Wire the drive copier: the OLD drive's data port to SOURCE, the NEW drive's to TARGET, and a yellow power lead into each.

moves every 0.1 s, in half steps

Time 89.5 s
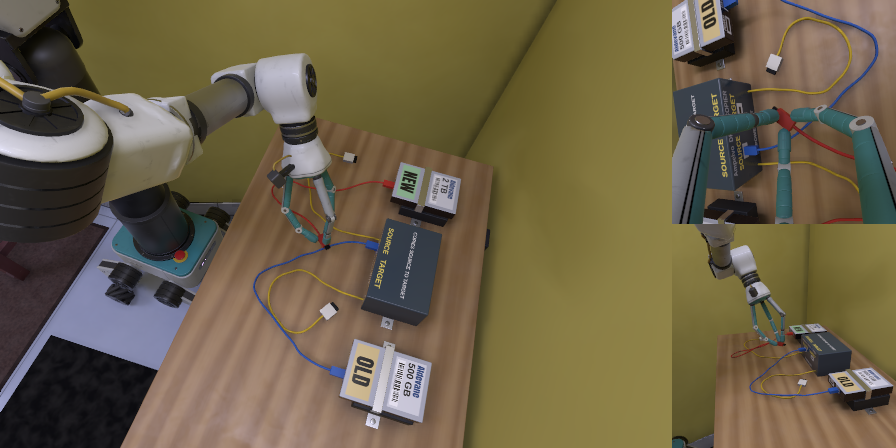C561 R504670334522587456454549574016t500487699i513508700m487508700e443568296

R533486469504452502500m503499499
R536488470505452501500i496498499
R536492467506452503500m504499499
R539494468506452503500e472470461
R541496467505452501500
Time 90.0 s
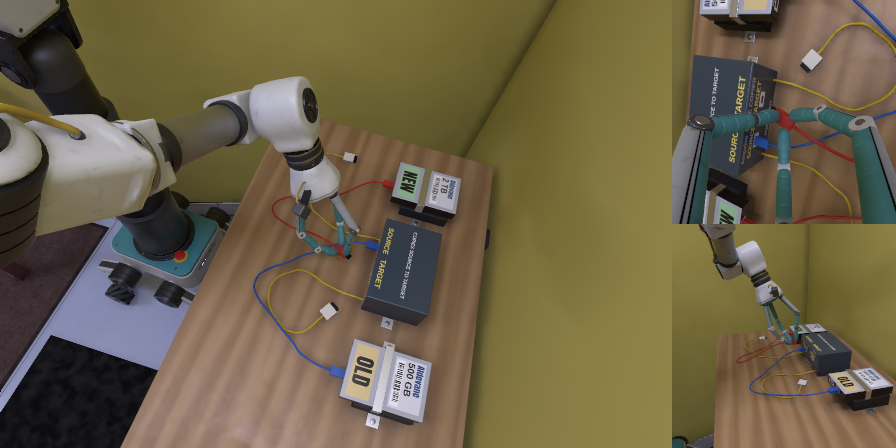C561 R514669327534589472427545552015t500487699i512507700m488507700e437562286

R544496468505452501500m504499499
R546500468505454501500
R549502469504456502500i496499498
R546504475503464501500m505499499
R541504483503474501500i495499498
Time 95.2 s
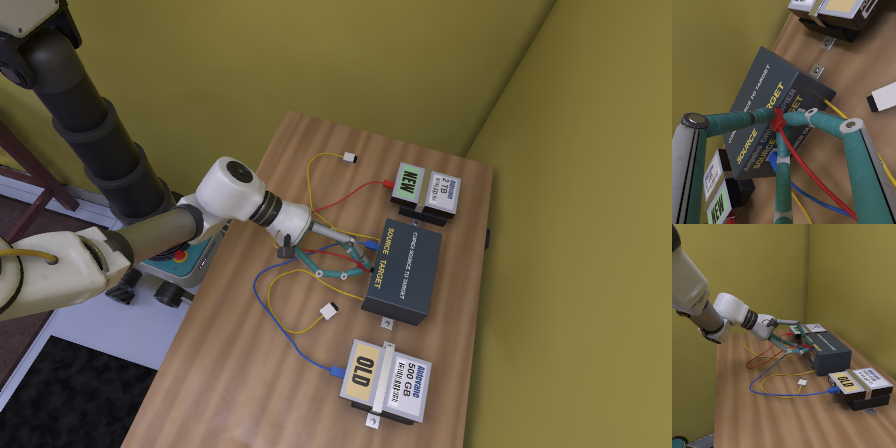C561 R523677321581553477449585515005t500483699i504502699m495502699e416591278

R482506508492500475500t500508498i490495496m511495496
R485518506492500475500t500509497i488494495m512494495
R487534505492500475500t500510497i487493494m513493494
R489550504493500472500t500511496i485492493m515492493
R491554505494498474500t500512496i484491493m516491493
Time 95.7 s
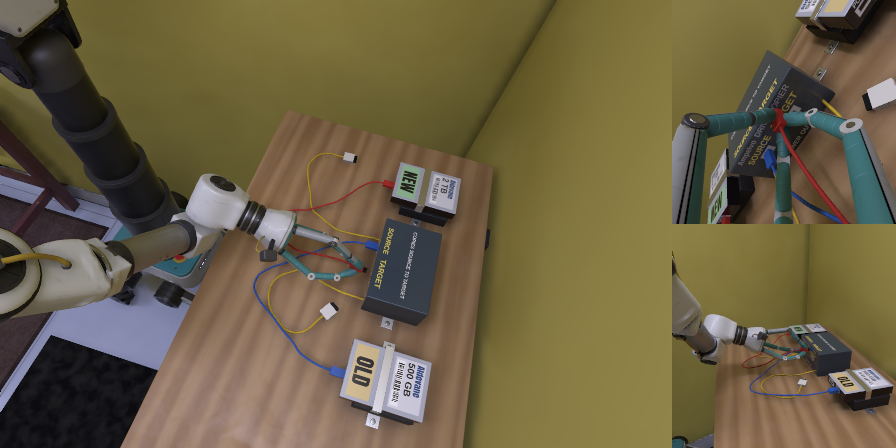C561 R520681322590534474467594509004t500484699i504502699m496502699e414601283

R493550504494498478500t500513496i483491492m517491492
R496534505496498486500t500514495i482490491m519490491
R496520505498500492500t500515495i480489490m520489490
Rt500516495i479489490m521488490
Rt500517494i478488489m522488489
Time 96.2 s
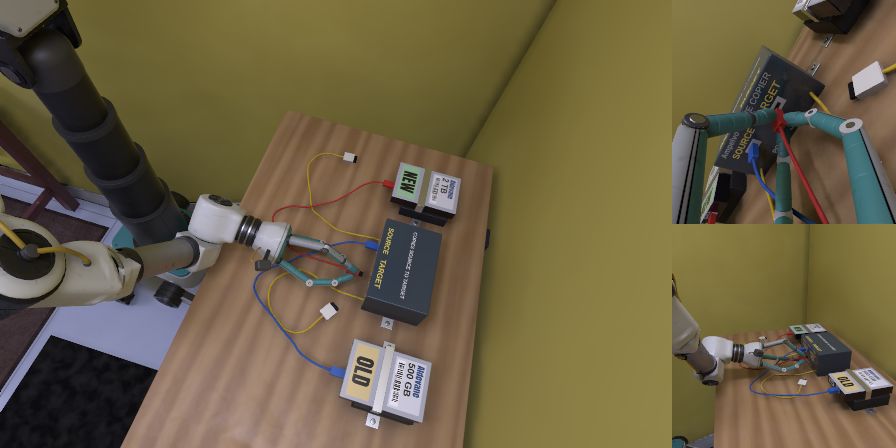C561 R519688323594524474477597507003t500485698i504502699m496502699e413609289

Rt500518494i477487488m524487488
Rt500519493i476486487m525486487
Rt500520493i474486486m526486486
Rt500521492i473485485m527485485
R503498498499496503500i472484484m528484484
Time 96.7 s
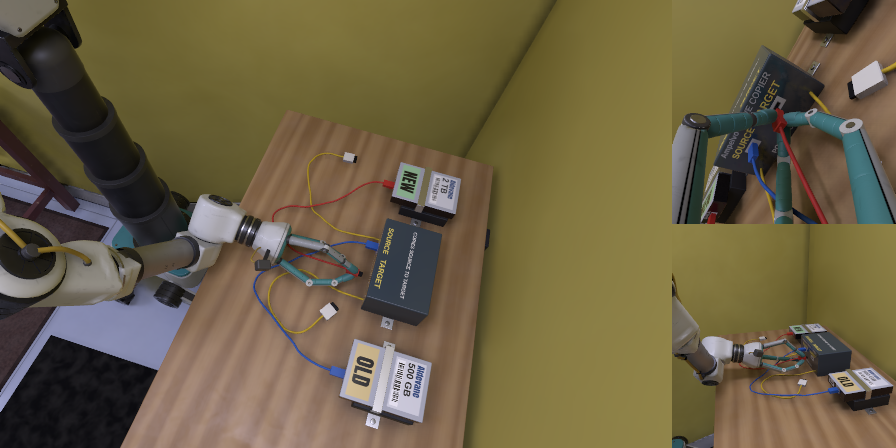C561 R519688323594524474477597507002t500485698i503502699m496502698e413609289

R507498496499492503500t500522491i471483483m530483483
R509500492500490504500t500523491i469483483
R509502492500488504500t500524490i468482481m532482481
R510500494500490504500t500525490i467481481m533481481e494490485
R512498497t500526489i466481479m534481479e490500492
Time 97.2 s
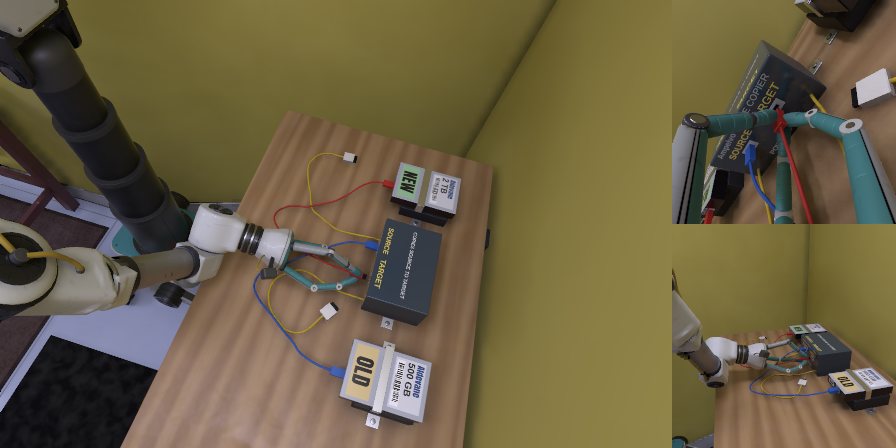C561 R521689321594526480474596505002t500486698i503502699m496502698e413606287

R511498498t500527489i465480478m535480478
R511498498t500528488i464479477m536479477
R511496498i463478476m538478476
R513496499t500530487i462478475m539478475
R513498499i461477474m540477474
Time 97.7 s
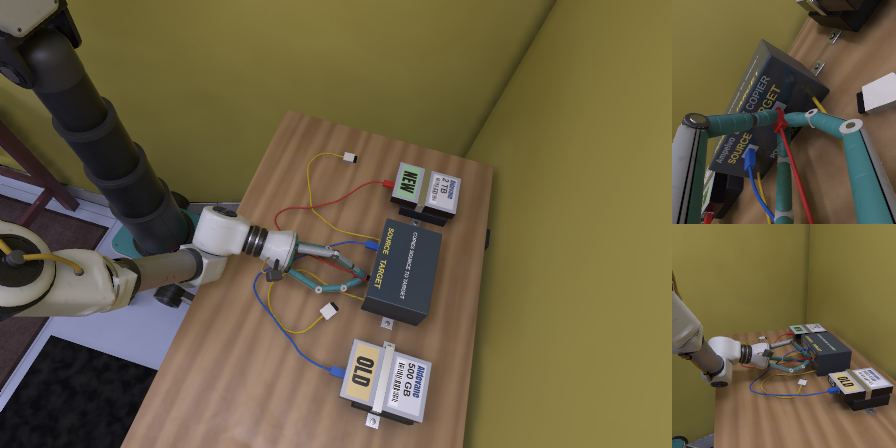C561 R524689321594527481473596505001t500487697i503502698m497502698e413606287

Rt500531486i460476473m541476473
Rt500532486i459476472m542476472
R508496498i458475471m543475471
Rt500533485i457474470m544474470
Ri456474469m544474469
R508496498500500500500
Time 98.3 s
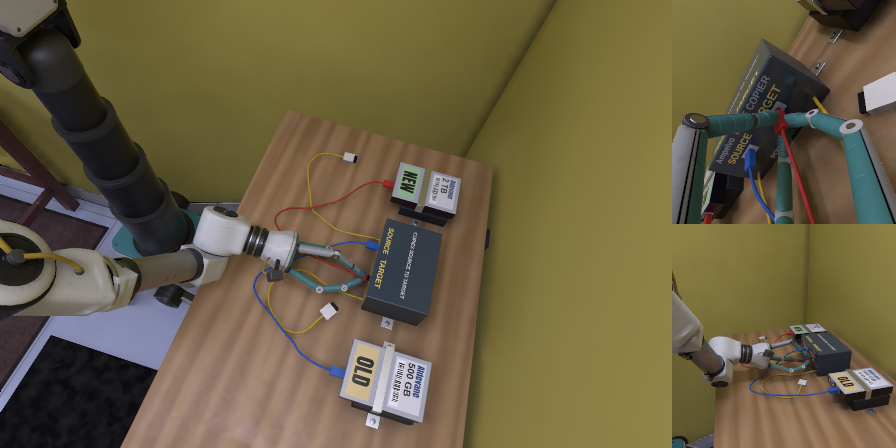C561 R524689321595527481474596505001t500488697i503503698m497503698e413607287

R506494499502494499500
R506494499503490498500
R508494498
hold
R508492498494498501500
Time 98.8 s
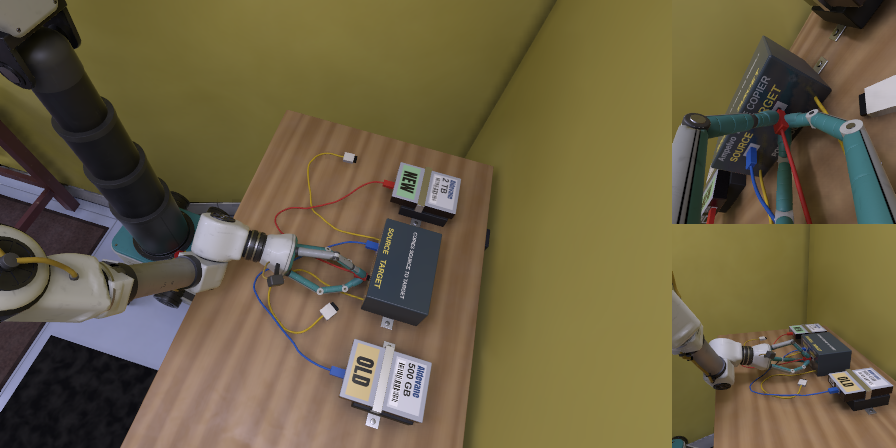C561 R524689321595527486474596505001t500488696i503503698m497503698e412605285

R507494496489500502500
R509494495
R509494495496500500500
R511492498500500500500
R513492502503500498500
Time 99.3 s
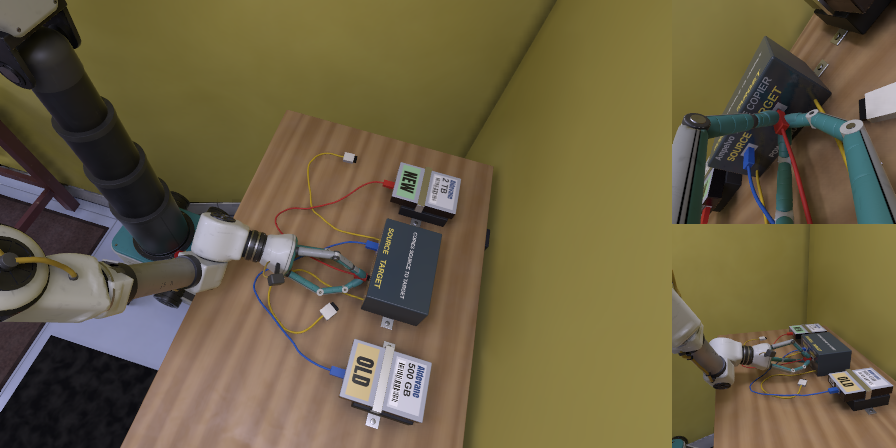C561 R524688320595527486473596501001t500488696i503503698m497503698e413605285

hold
R514492501
R517490497
R519490496
R520488495
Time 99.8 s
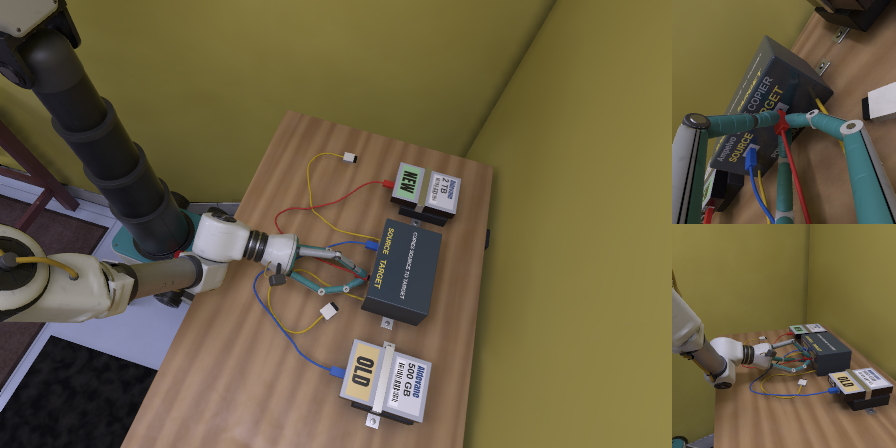C561 R525688321595527486473596503001t500489696i503503698m497503698e413605285

R522488494
hold
hold
hold
hold
R503494501
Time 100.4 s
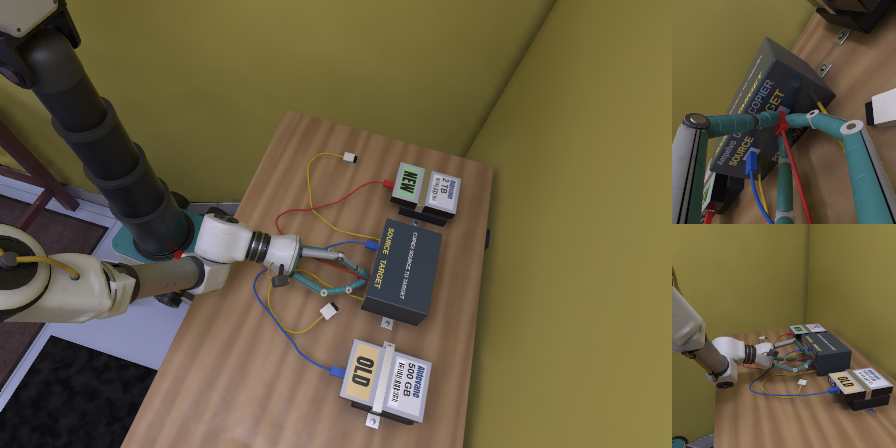C561 R526688320595527486473596503001t500489696i503504698m497504698e413605285

R493498504
R492498502
R493498504
hold
hold
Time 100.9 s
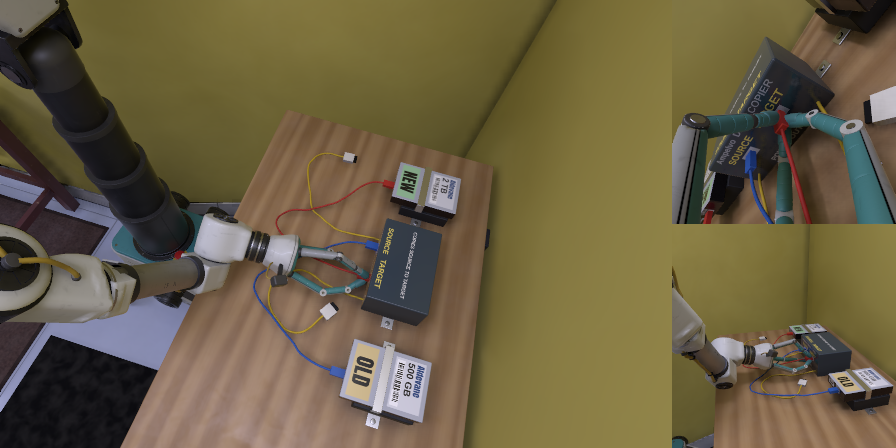C561 R526688320595527486473596503001t500488696i503503698m497503698e413605285

R497498502t500529487i461476473m540476473
R498498501t500515495i480487488m520487488
Rt500499502i505501499m496501499
R497500502t500493503i514507501m487507501
Rt500493502
Rt500494502i510505502m490505502
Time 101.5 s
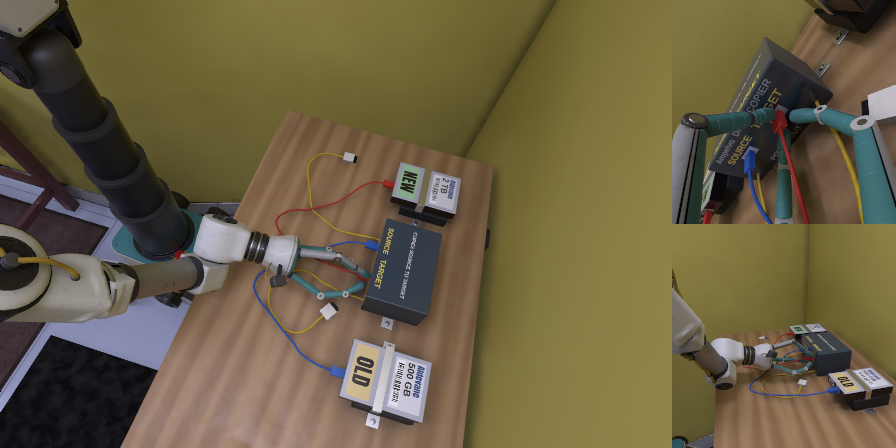C561 R525689320595527486474596503021t500482699i514509699m486508699e412605285

Ri503501500m497501500
R499496503
hold
hold
R482494508
R460490514501500502500t500498500e484492481
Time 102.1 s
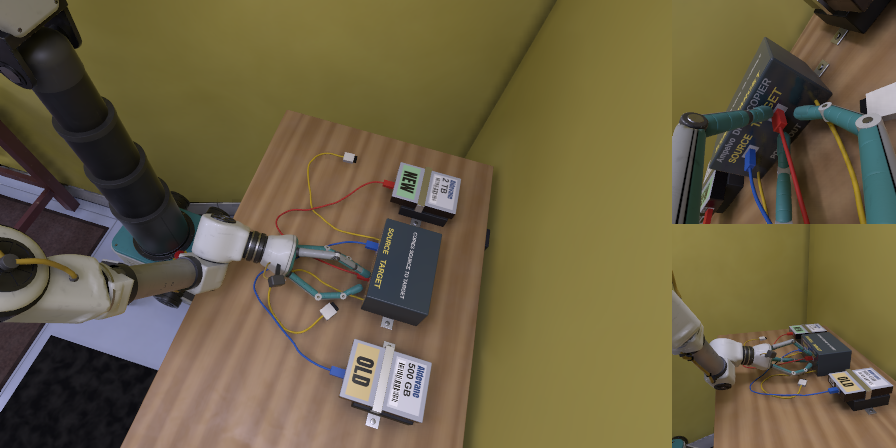C561 R524688321595527486474596503027t500479700i517510699m483509699e412605285

R434470522504500511500t500500499e471472459
R421444523505500520500t500501499e462452439
R416426519505498525500t500502500e454434425
R419424512503492526500t500497500i503502500m497502500
R437436491501482525500t500495500i504503500m496503500e438424425
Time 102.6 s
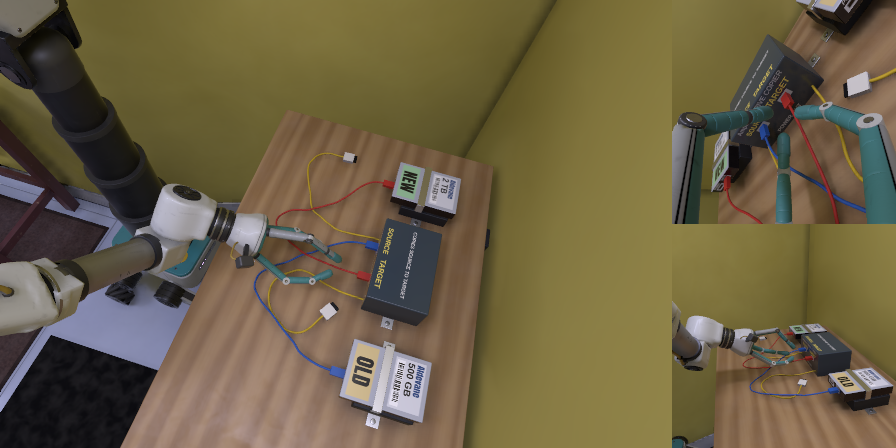C561 R509679324591539488461592505028t500479700i518510699m482510699e404596273

R455450471497472523500t500496500e425424428
R470464453494464522500e422422434
R478472446493460520500e430420444
R482478441493460520500
R485484442494460522500
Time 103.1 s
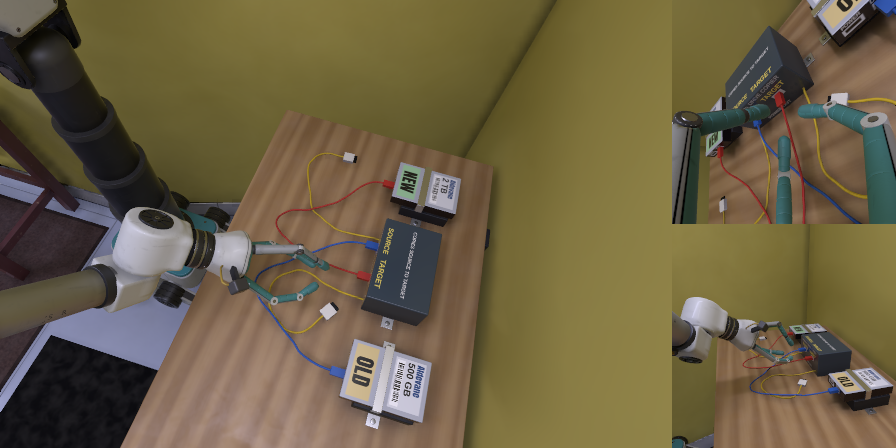C561 R501672316584554507447584491036t500476700i521512699m479512699e390579260

R486488441493462523500
R488490440493462523500
R492492442493462523500
R494496443493460523500
R496502446493460523500
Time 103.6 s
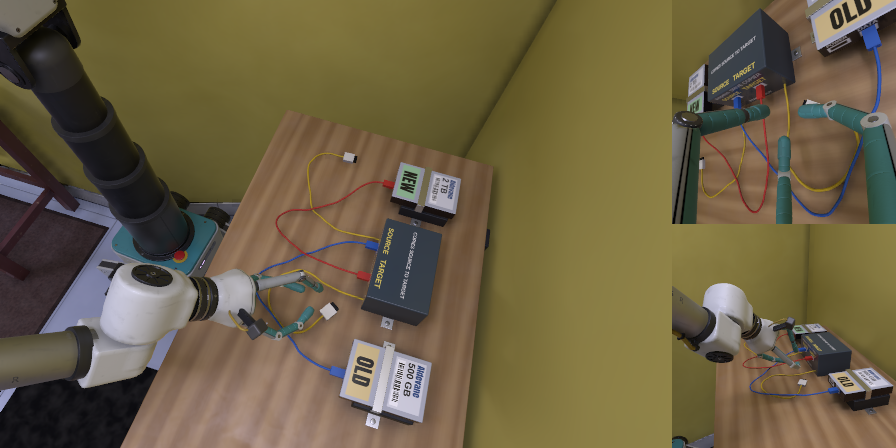C561 R498672304570567526440574470036t500475700i521512699m479512699e383569256

R498510448493462523500e490526503
R501518458494464522500
R505526469496466521500
R510530485496472516500
R511530496497480511500
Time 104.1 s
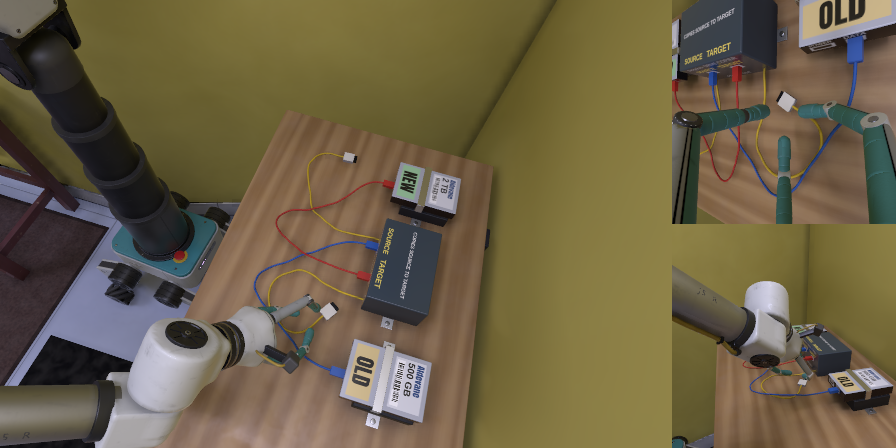C561 R498678295549578539440563451036t500475700i521512699m479512699e386574257

R508520502
hold
hold
hold
R507510512
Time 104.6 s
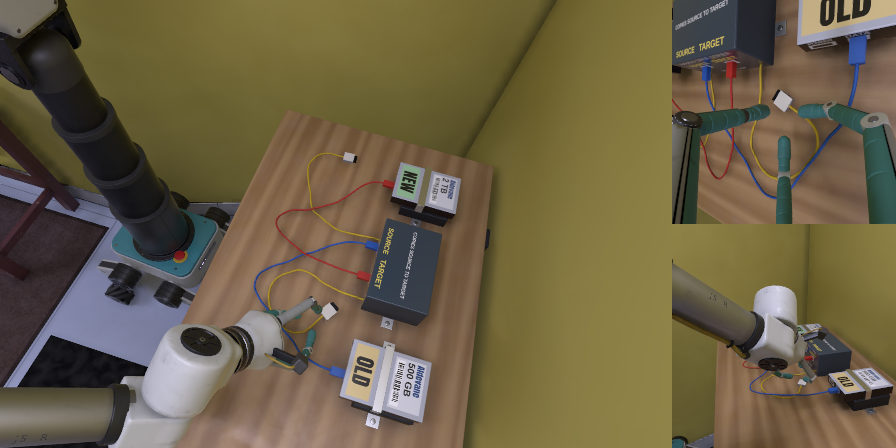C561 R499680295546579540440562448036t500475700i521512699m479512699e389576259

R518522522
R530538531
R536546537
R537548536
R531546533
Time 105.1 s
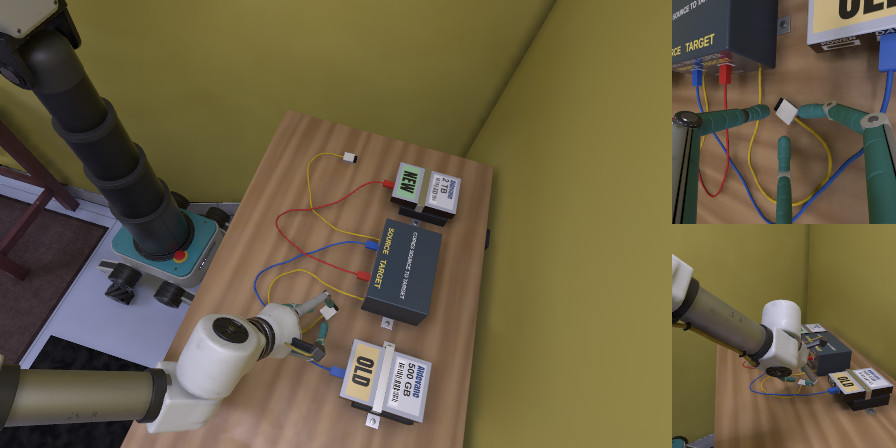C561 R506689301546579541440562448036t500475700i521512699m479512699e396582263

R523536524
R512530516t500503500i498499500m502499500
R505516509t500505500i496498500m504498500
R500510504t500505500
Rt500501500i500499500m500499500
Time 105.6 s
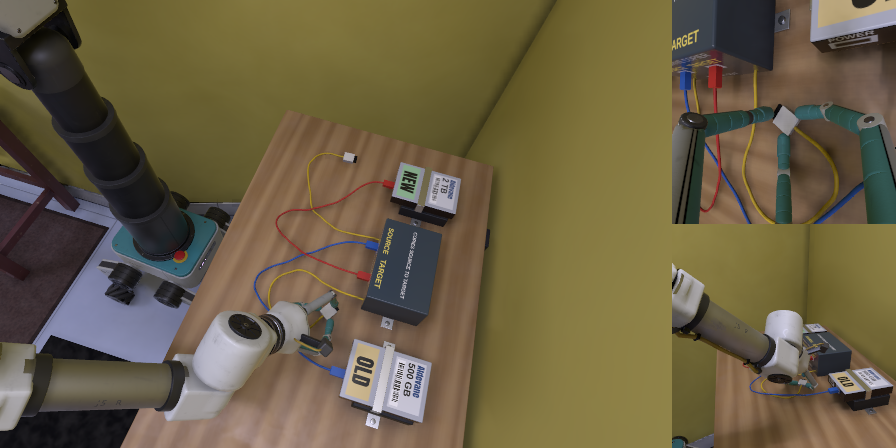C561 R508695304546579540440562449028t500481700i518510699m482510699e400587267

R498502504t500504499i495497499m505497499
R498502504t500507497i491495497m509495497
Rm509496497
Rt500505499i490497498m510497498
Ri490498498m510498498
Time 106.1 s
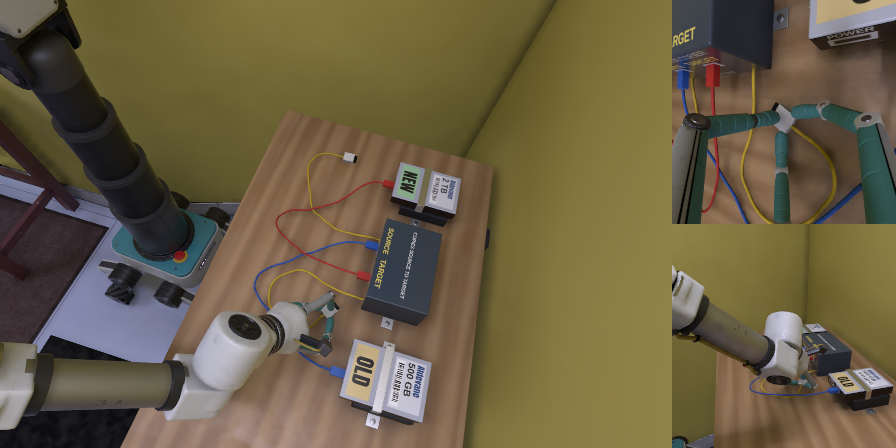C561 R508695304546579540440561448018t500489697i517506698m484506698e400588267

Rm510498498
Rt500492502i499504501m500504501
Ri499505501
Rm501505501
Rt500499501i498504501
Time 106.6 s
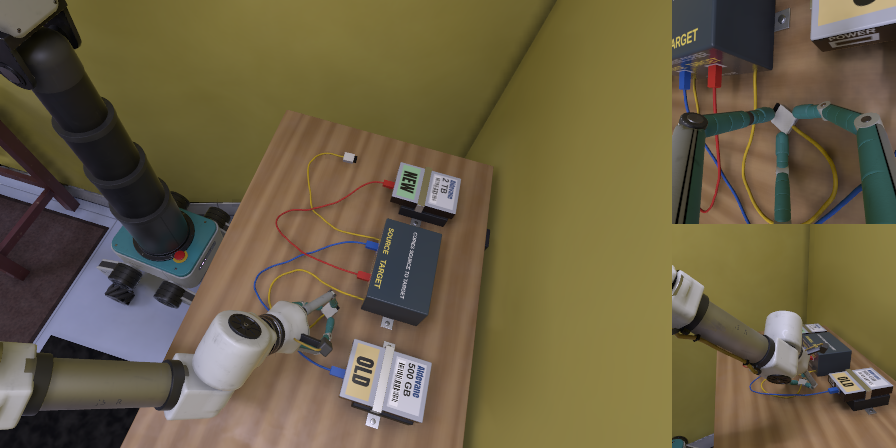C561 R508695304547579540440562449025t500481699i517508699m483508699e400588267

R498490501499502498500i498504501m502504501
R497472499502504496500i498504501m502504501
R495456496507510492500t500501500i497501500m502501500
R496446493513518486500t500505498i492495497m508495497
R495446491516528484500t500507498i489492496m511493496
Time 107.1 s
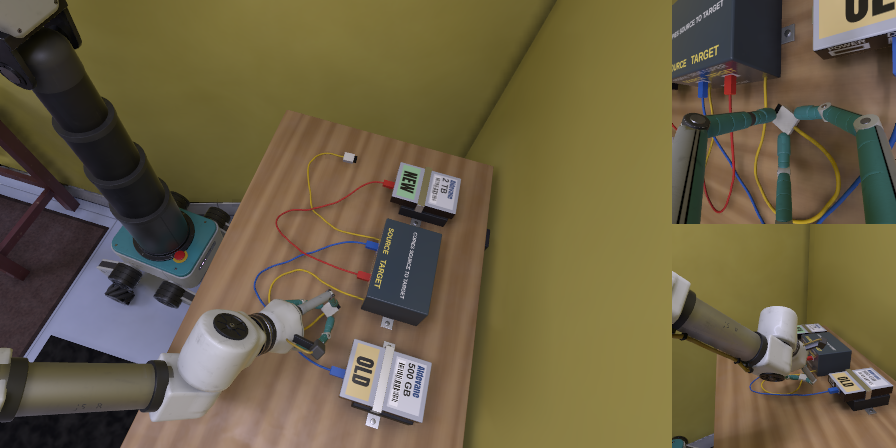C561 R508688303554574540440567456023t500485698i517509700m483509700e395586264

R496452489517534485500
R497458488516538488500m510496497
R499464487516540491500i490498497
R501468486513542495500
R503470485511542498500
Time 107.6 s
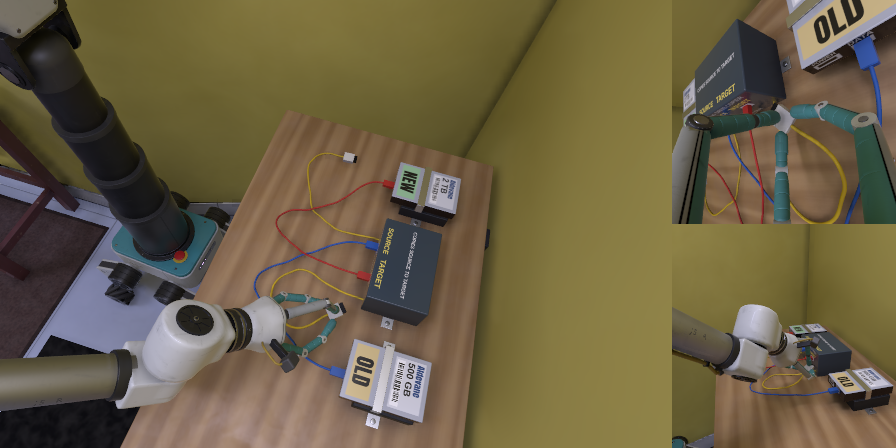C561 R509681299568566532437575479018t500489698i516505699m483506699e384586261

R505472488510542501500
R506476487508542507500
R508478486506542510500e555416491
R510478485503540517500e575400498
R509482481499538522500e586394508
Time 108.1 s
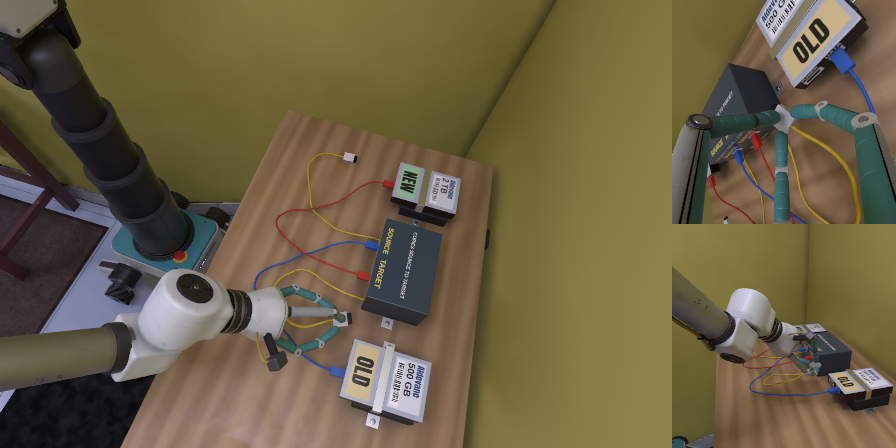C561 R511676295572568515431572504018t500489698i516505699m483506699e393571259

R512486477497536527500e595394521
R514488473492532530500e594402531
R517490474491530533500e586422536
R516494477491526536500e582438540
R518498480492522537500e580448546
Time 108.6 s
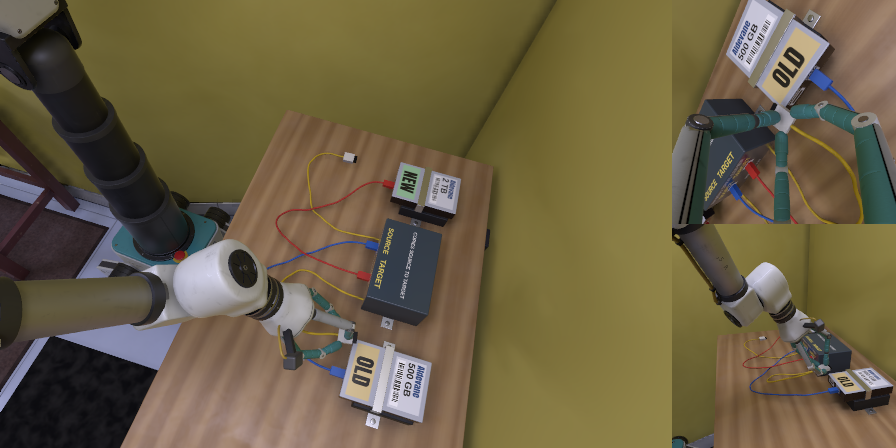C561 R514675287555583496419555520018t500489698i516505699m483506699e411553264

R520502486491518533500
R518506492493514527500e567476547
R512504497495510519500e545486534
R506500499
hold
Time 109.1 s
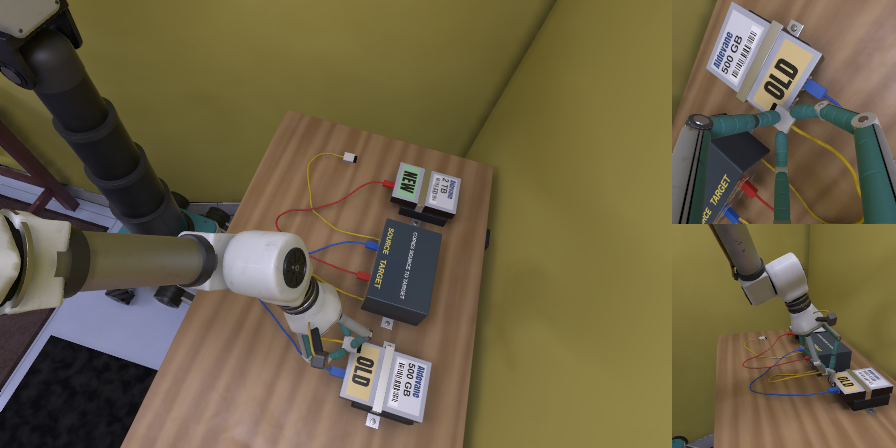C561 R516677285541591489413542525018t500489698i516505699m483506699e423547272

R497498502498502501500
hold
hold
hold
R503502501500500504500
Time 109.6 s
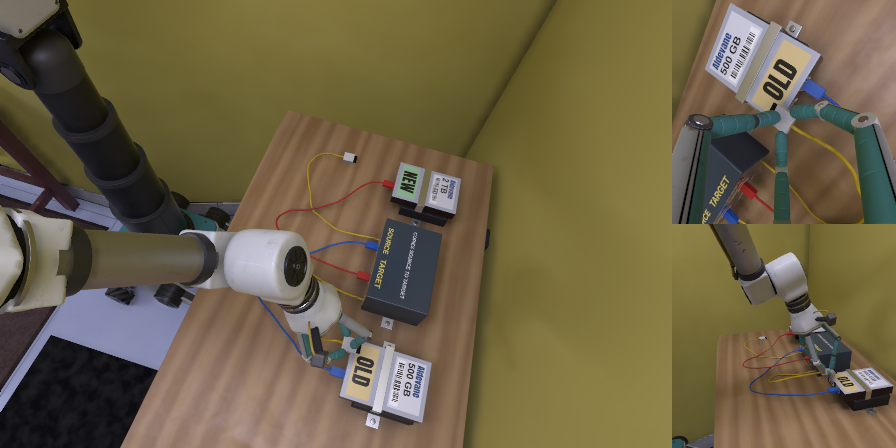C561 R516677285540591488413542525018t500489698i516505699m483506699e424547273

R507508500502500508500t500499500i492499498m509498498e522502517
R512512500503500512500i492500498m508499498e528502523
R510514501503500512500t500499500i493500498e529504525
R505516501503500510500t500499500m507499498e519510517
R501516502502500503500e504522502
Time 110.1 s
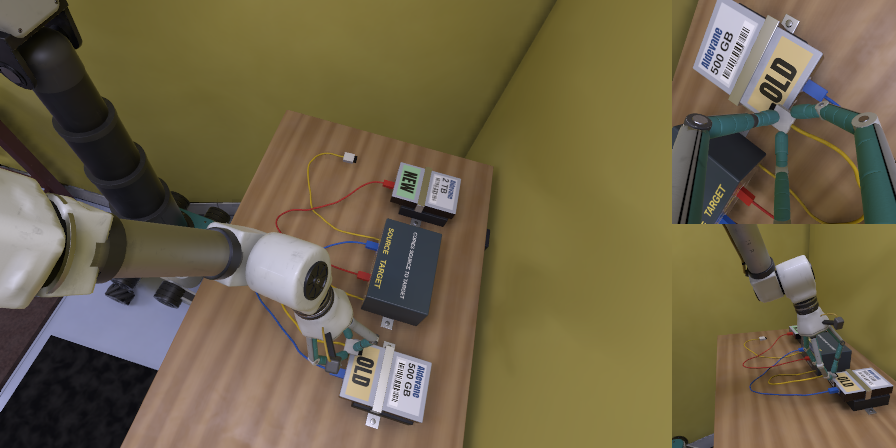C561 R518680285534594490410535526020t500487698i516506699m483507700e429547277

R495514503497500490500
R490512506493500476500e436576450
R487514505489500465500t500499501i493500499m506500499e408604438
R487514505490500459500i493501499e397622442
R488516503489500458500e399624457
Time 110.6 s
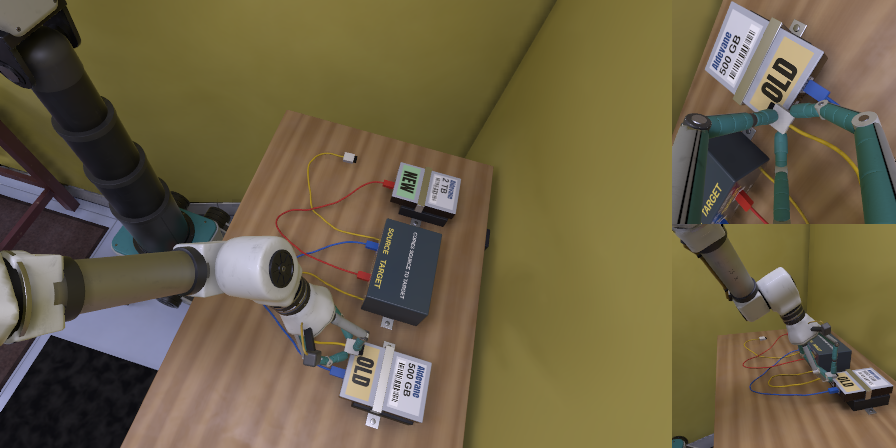C561 R517682285551585485418553523020t500486698i517505699m483505699e417561268

R489516502489500458500e407614471
R489518502487500459500e417606486
R489518502487500459500
R489520502489500458500
R489522502491500461500
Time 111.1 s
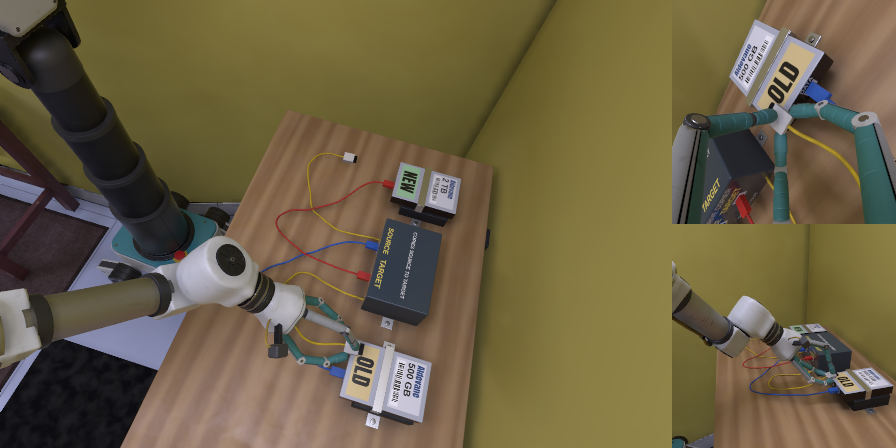C561 R517683285573565479438576518021t500485699i517505699m483505699e400582265

R492518502493500472500
R494514501
hold
hold
hold
Rt500507497i496498498m504498498
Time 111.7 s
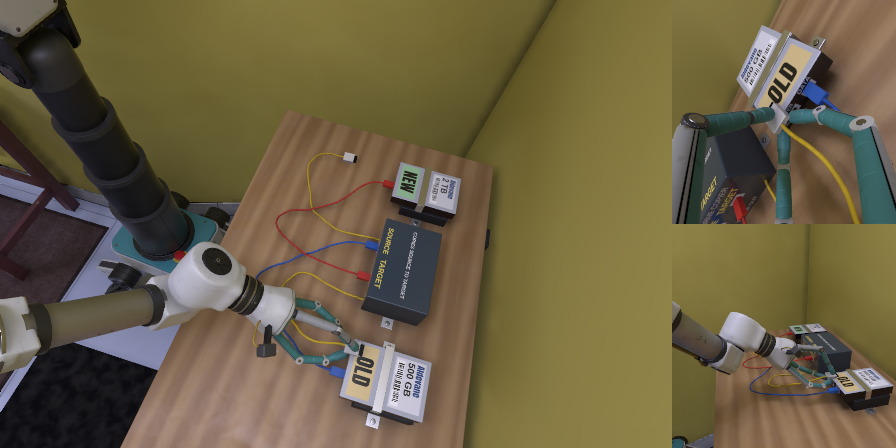C561 R517684285579557477445582515016t500482699i510506698m489506698e396590266

hold
R495502503t500507498
R485498506
R475496508500500500500m501499500
R469496511498500492500
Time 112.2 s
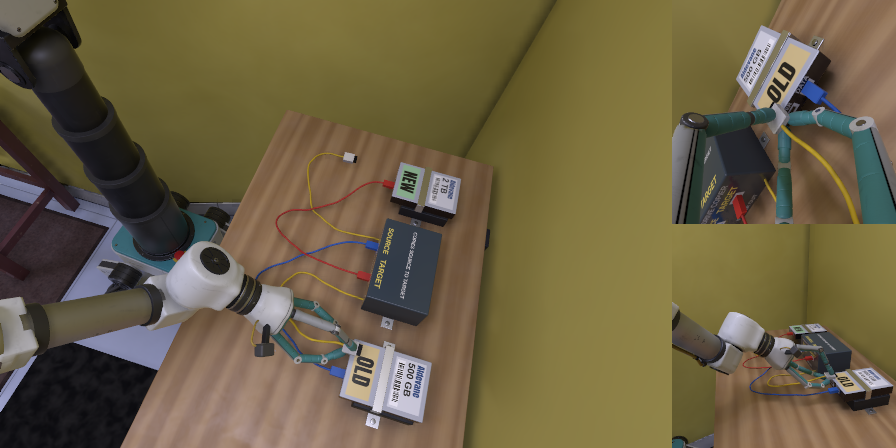C561 R516684285579557477445582516012t500483699i508506697m492505697e395590266

R469496511495500484500
R472498512494500478500t500507499i498497500m502498500
R477498509493500476500
R482502506492500475500t500506499i497496499m503497499
R485510502492498475500t500507498i495495498m505495498
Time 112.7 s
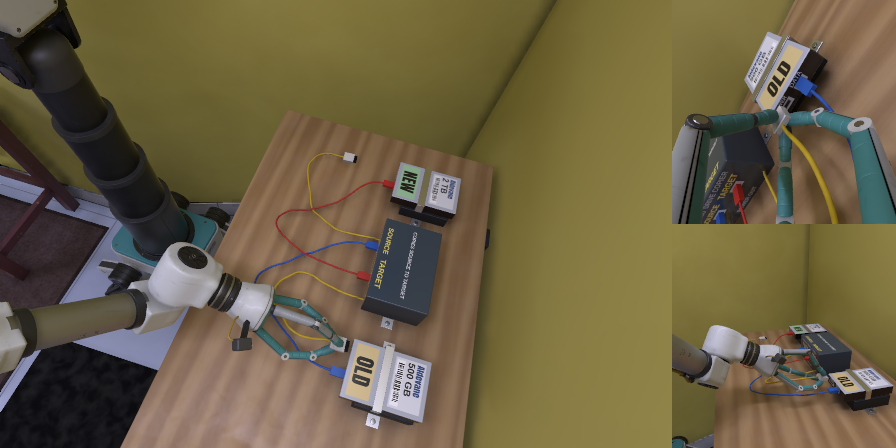C561 R511683286586545475457590512008t500487699i507506697m493506697e389595267

R487518501493498472500t500509497i493494497m506494497
R487524498494500474500t500510497i492494497m507494497
R490524499493500476500t500511497i491493497m508493497
R494520497493500481500t500512496i490492496m509493496
R496512500495500487500t500513496i489491495m511492496
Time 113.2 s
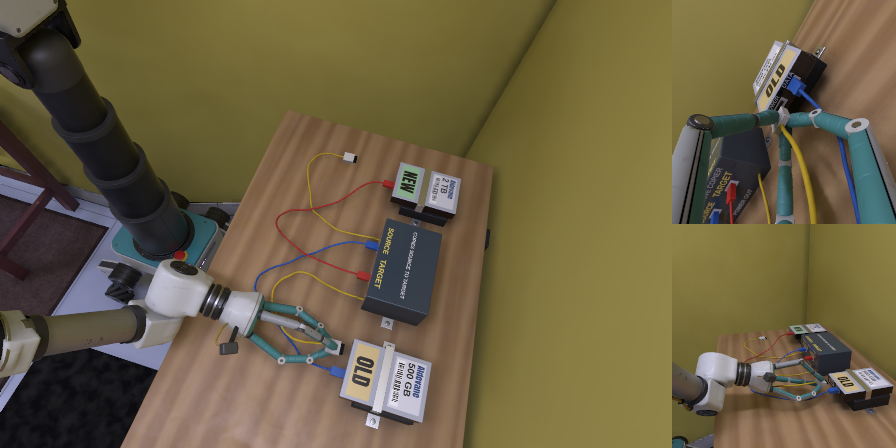C561 R509687285592528473473596508005t500488699i505505697m495505697e389603272

Rt500515495i487491494m513491495
Rt500516494i486490493m514490494
Rt500517494i484489493m515489493
Rt500518494i483488492m516488492
Rt500519493i482487491m517488491
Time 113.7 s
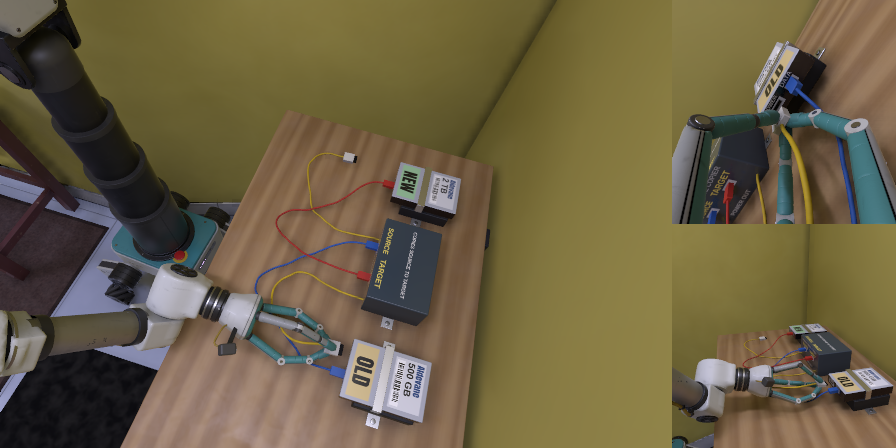C561 R509688285593524473477597506004t500489699i504505697m496505697e389605273

R501496502500502500500t500520492i481486490m519487490
R505494501502506499500t500521492i479486489m520486490
R508494502502510499500t500522491i478485488m521485489
R509492504500512500500t500523491i477484488m523485488
R508494502500510500500t500524490i476483486m524484487
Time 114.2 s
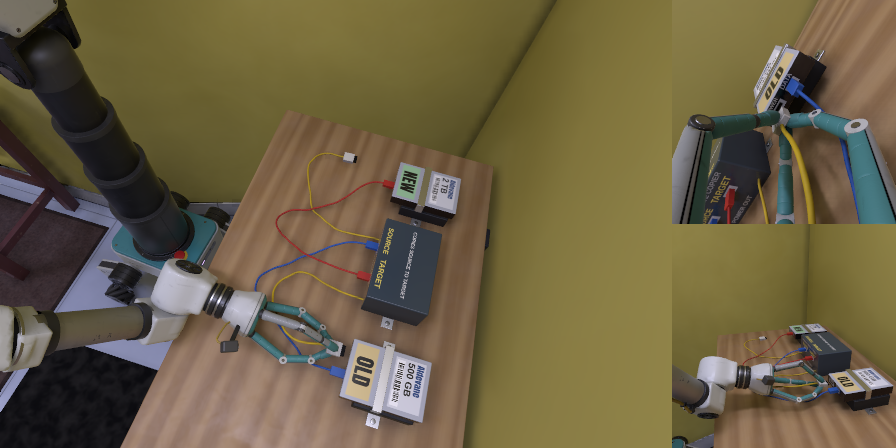C561 R510687285592524470477597508003t500489698i504505697m496505697e390606274

R510496501t500525489i474483485m525483486e512502505
R511496498t500526489i473482485m526482485e513498502
R512496497t500527489i472481484m527482485
R511496498t500528488i471481483m528481484
R513496499i470480482m529480483
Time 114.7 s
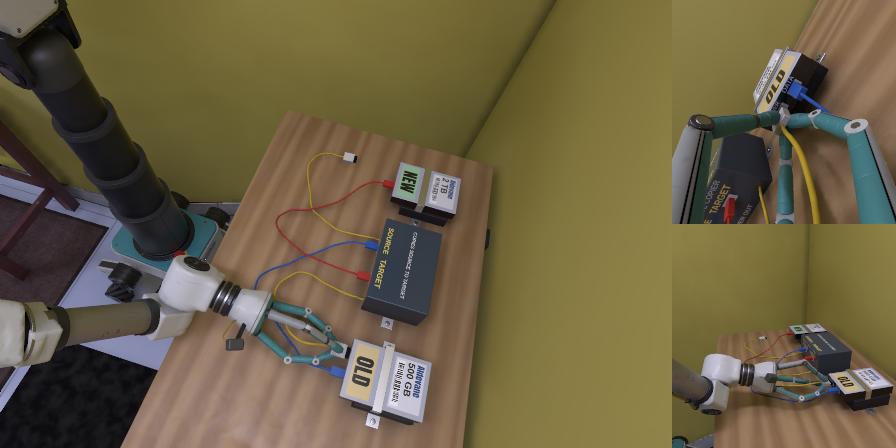C561 R512687284591524467477597508003t500490698i504505697m496505697e392607275

R512498500t500530487i469479481m531480482
Rt500530486i468479480m532479481
Rt500531486i467478479m532478480
Rt500532485i465477478m533477479
Rt500533485i464476477m535477478
Rt500534484i463476476m536476477
R507496500500502500500i462475475m537476476
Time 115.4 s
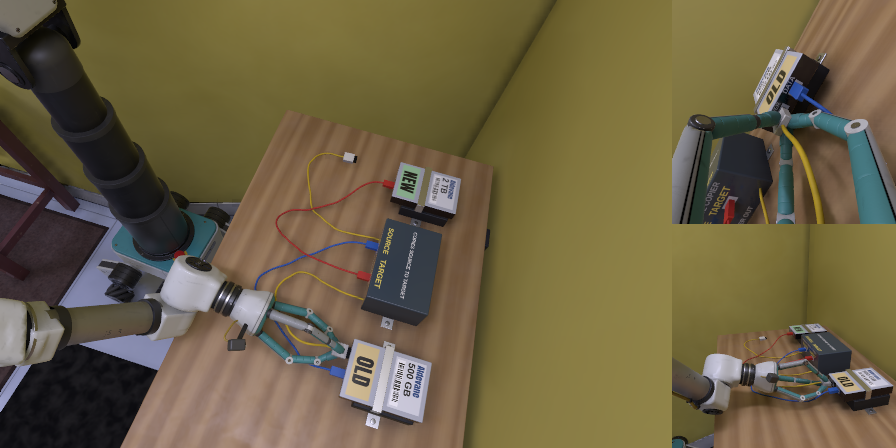C561 R513687284591524467478597508002t500490698i504505697m497505697e393607275

R506498499503504501500t500535483i461475474m538475475
R506500499504508500500t500536482i461474473m538475474
R505500497
R508500498
R508500502494502501500
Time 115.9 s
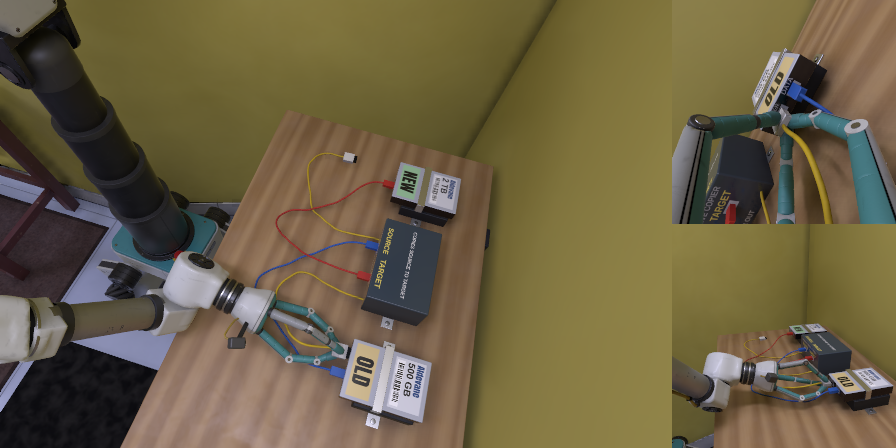C561 R513687284590524464478597511002t500491697i504505697m497505696e393608276

R510500506490502503500
R510500508490500503500
R510500506
R510498501500500500500
R510498497504500500500
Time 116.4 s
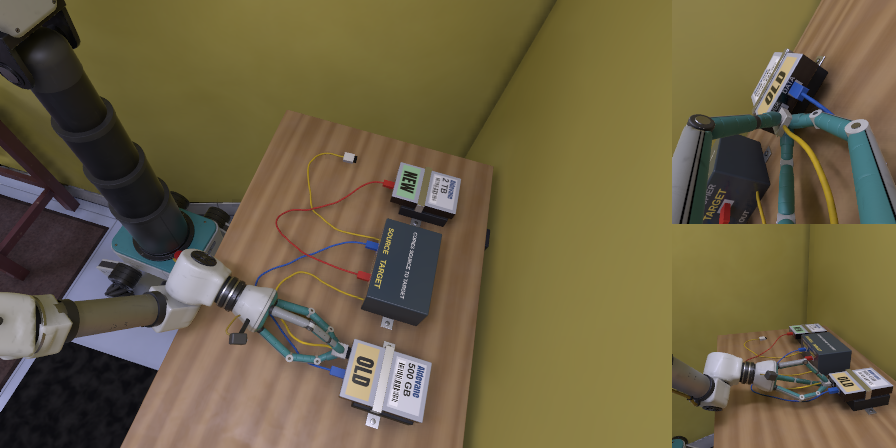C561 R513687284590524462477597507002t500491697i504506697m497506696e393608277

R511498496
R513498495
R517498497
R518498499
R522498499
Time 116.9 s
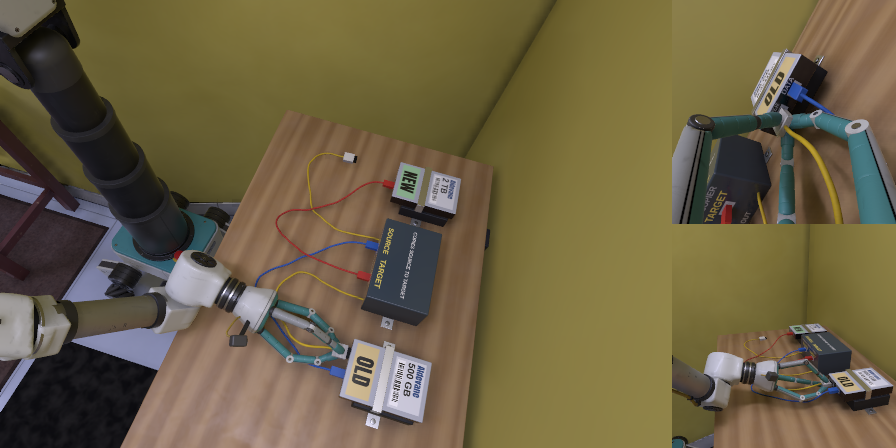C561 R513687284590524463477597508002t500492696i504506697m497507696e393608277

R525496499t500534484
hold
R522496499
hold
Ri460472473
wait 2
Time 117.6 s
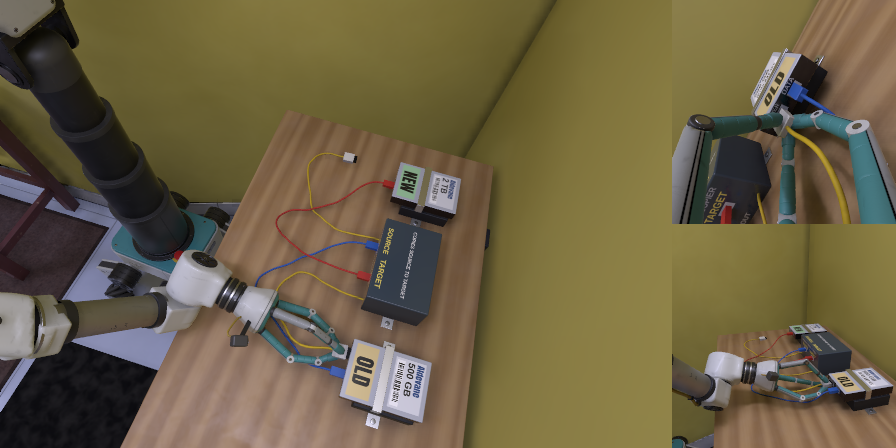C561 R514687284589524463477597508003t500493696i504507697m498507696e394608277

R514496501503502498500
R506496503503506498500
R500498504503506498500
R496498505
R495498503
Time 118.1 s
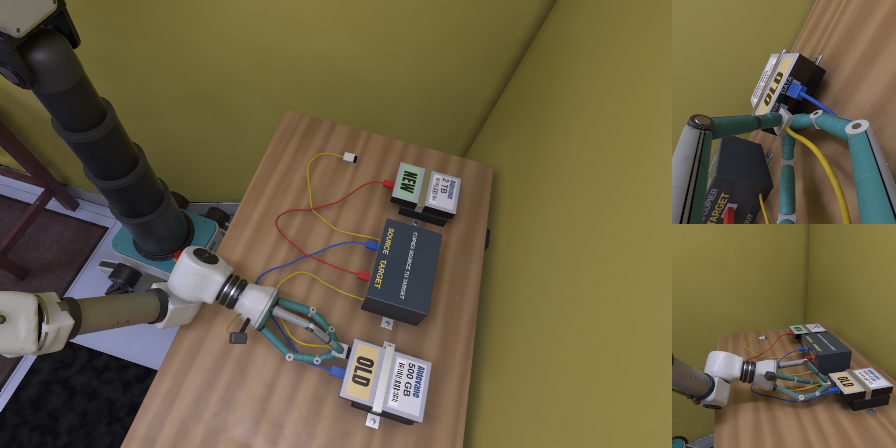C561 R513687284589524461478597511003t500492696i504507697m497507697e393609278

R496498500502500499500
R501498497506500499500m538473474
R504498495508500498500
R506496494508500498500
R506496494503500501500
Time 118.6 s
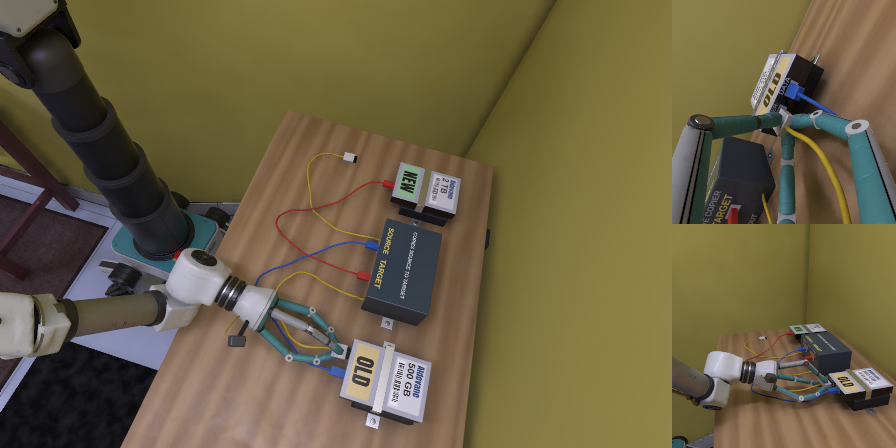C561 R513687284589525462479597514003t500492696i504507697m497507697e392609277

R507498500492500502500
R510498508484500505500
R511498510484500505500
hold
R509498499500500500500
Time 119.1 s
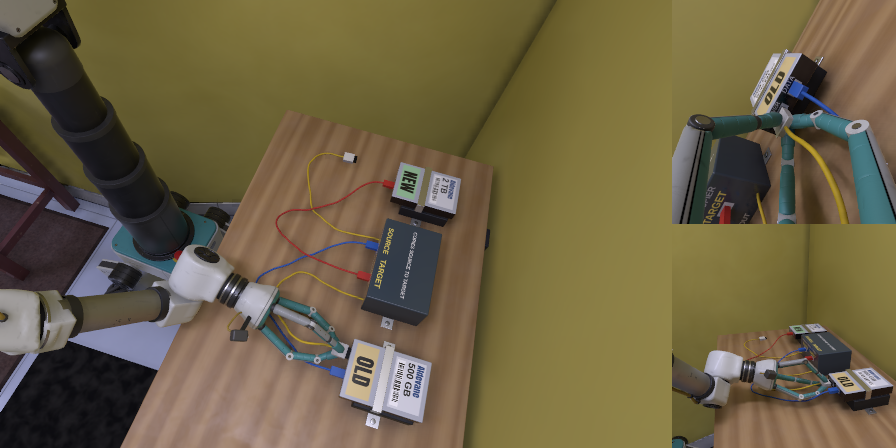C561 R513687284588524460477597507003t500492696i504507697m497507697e393610278

R508496493508500498500
R509496492
R510496494
R514496496502500499500
R518496499e514496504
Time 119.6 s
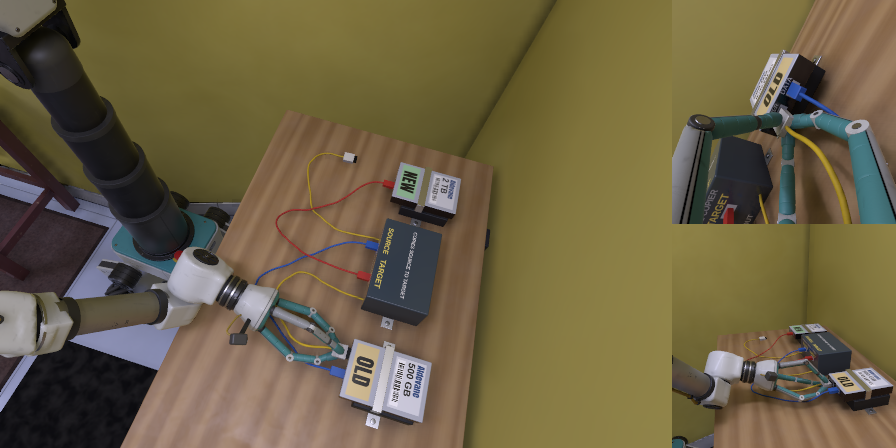C561 R513687284589525461478597511003t500492696i504507697m497507697e393609278

R521496500e516496504
R523496496
hold
hold
R519496496
hold
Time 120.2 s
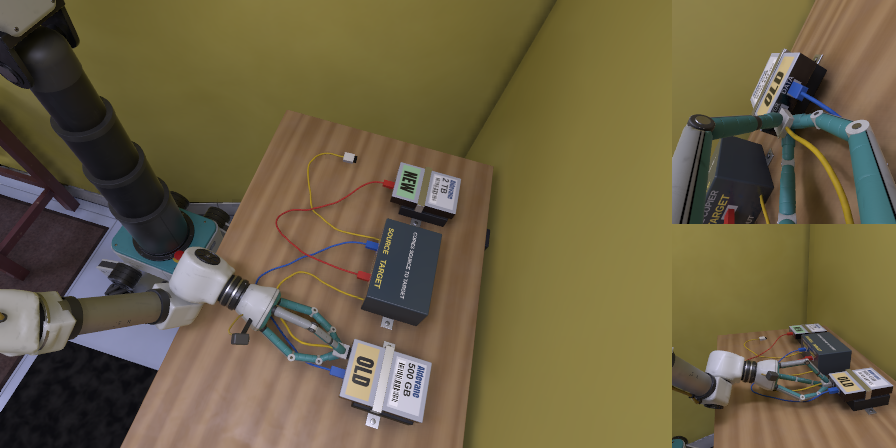C561 R514687284589525461478597511003t500493696i504507697m497507697e394609278

hold
R522496494
R526496494
R534496491
R539494491
R539494491
